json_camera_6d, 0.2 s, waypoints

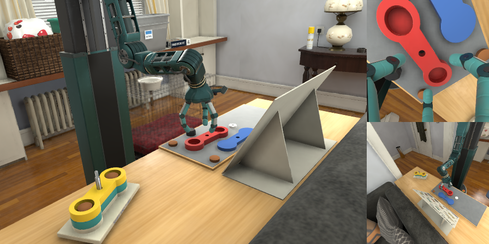R 64 15 1050, 9 96 27, -33 29 -90, 80, tips 0 -49 152, 41 24 152, -42 24 152. Base. Camera 490, -5 -92 -38
{"arm": {"position": [0.064, 0.015, 1.050], "rotation": [0.941, 0.007, -0.338, -0.326, 0.288, -0.901], "gripper": 0.080, "thumb": [0.000, -0.049, 0.152], "index": [0.041, 0.024, 0.152], "middle": [-0.042, 0.024, 0.152]}, "base": [0.000, 0.000, 0.000]}

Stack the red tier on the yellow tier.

{"arm": {"position": [0.074, 0.016, 1.071], "rotation": [0.954, 0.065, -0.292, -0.295, 0.377, -0.878], "gripper": 0.081, "thumb": [0.000, -0.049, 0.152], "index": [0.041, 0.024, 0.152], "middle": [-0.042, 0.024, 0.152]}, "base": [0.000, 0.000, -0.001]}
